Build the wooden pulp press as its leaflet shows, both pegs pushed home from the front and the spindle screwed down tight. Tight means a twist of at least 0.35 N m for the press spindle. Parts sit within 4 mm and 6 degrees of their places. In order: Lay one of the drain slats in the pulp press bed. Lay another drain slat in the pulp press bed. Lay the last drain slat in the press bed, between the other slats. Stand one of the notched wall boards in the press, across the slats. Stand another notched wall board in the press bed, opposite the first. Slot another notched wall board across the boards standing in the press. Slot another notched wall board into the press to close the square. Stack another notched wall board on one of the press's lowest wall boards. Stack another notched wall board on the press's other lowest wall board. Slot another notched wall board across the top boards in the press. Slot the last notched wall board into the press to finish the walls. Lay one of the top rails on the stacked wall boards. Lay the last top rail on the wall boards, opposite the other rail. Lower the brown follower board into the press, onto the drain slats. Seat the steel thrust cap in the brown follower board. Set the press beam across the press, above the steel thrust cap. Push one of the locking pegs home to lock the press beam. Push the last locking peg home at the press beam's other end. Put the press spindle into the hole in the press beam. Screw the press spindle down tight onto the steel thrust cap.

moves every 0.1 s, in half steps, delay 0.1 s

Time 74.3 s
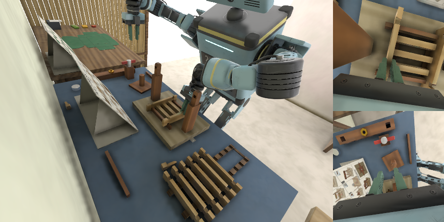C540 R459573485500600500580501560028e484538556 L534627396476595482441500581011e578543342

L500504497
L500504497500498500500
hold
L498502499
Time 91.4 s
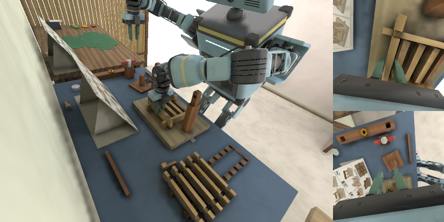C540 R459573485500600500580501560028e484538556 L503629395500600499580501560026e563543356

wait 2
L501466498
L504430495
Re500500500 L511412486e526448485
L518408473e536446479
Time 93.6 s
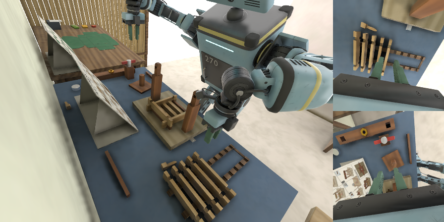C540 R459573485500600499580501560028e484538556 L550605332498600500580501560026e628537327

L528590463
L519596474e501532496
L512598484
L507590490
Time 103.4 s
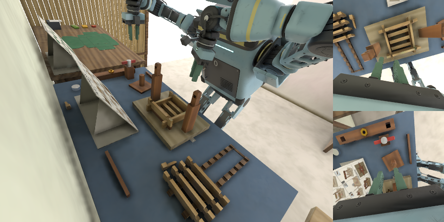C540 R459573485500600499580501560028e484538556 L535575391489599498481500598026e599513341

L508488439498464503500e534522475
L508496439499464502500
L507498438498464503500
L507500438498464503500
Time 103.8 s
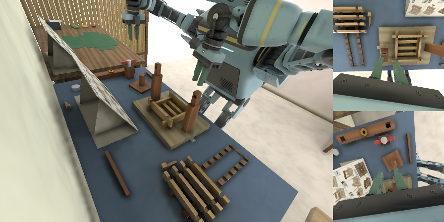C540 R459573485500600500580501560028e484538556 L537574377488599494455500589026e607517337

L508500439498464503500
L510500437498466503500
L510500437498466503500
L510502437498464503500e522522487
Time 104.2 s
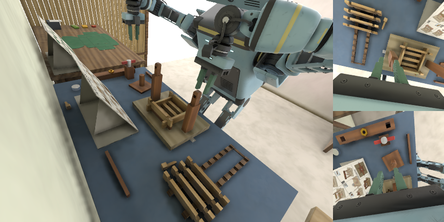C540 R459573485500600499580501560028e484538556 L538574363488599489433500574026e614519334

L508504439496464502500
L507512440496464502500
L509520442496464502500
L508532449496464502500
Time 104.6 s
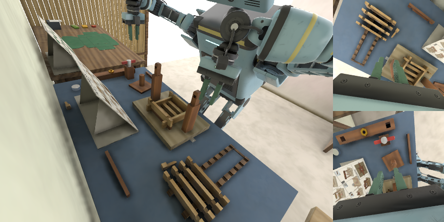C540 R459573485500600500580501560028e484538556 L540576350490598484415500552026e619524331

L507542458496464502500
L505548464496464502500
L506554469497464500500e498512496
L505556474497464500500
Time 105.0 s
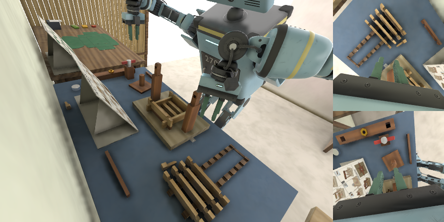C540 R459573485500600500580501560028e484538556 L542587341494598479404500527026e619527330

L504554475496466502500
L505554476494466501500
L506556475494464501500
L505556476497464500500
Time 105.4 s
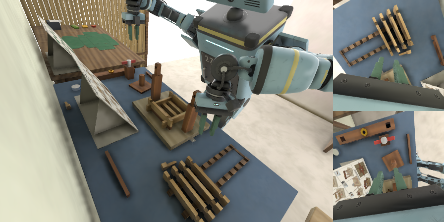C540 R459573485500600500580501560028e484538556 L543599335500597475400500499026e616532329

L505556476497464500500
L506556475496466499500e484518498
L506556475496466499500e477516500
L505556476496464499500
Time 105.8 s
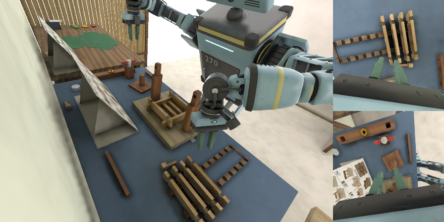C540 R459573485500600500580501560028e484538556 L544612330507596474404500472026e612537328

L507556478496464499500
L507558480496464499500
L505558484496466499500
L504566485498474499500
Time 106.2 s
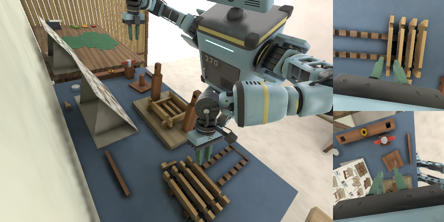C540 R459573485500600500580501560028e484538556 L545624325515595474415499447026e608543328

L504570488498482499500e479534502
L502560494e480526503
L501546498499498502500e489522502
L500526500e494512501
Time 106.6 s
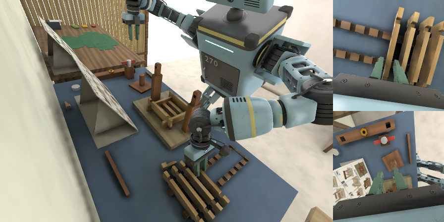C540 R459573485500600499580501560028e484538556 L546638324518595475420499440026e604550329

L500508500500500500500
hold
hold
L500500500500500500474
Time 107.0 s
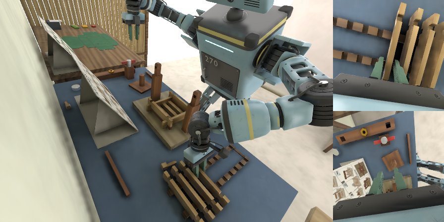C540 R459573485500600500580501560028e484538556 L545639324518595475420499440026e603550329

hold
hold
hold
hold
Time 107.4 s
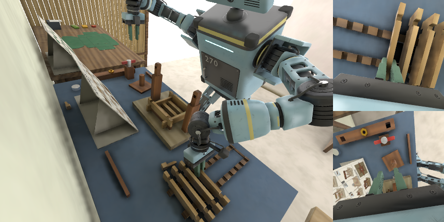C540 R459573485500600500580501560028e484538556 L545639323518595475420499440011e603550329

hold
L499466504
L497430510
L496408519
L491402528e508450503
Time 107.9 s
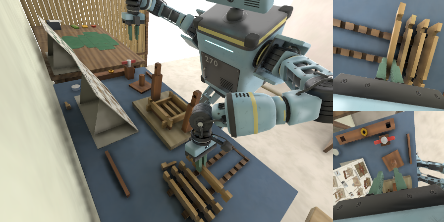C540 R459573485500600500580501560028e484538556 L545626326518595475420499440011e606544329

L488402536e501448508
L486404542e497450510
L486408545e493454512
L484408548e485454516
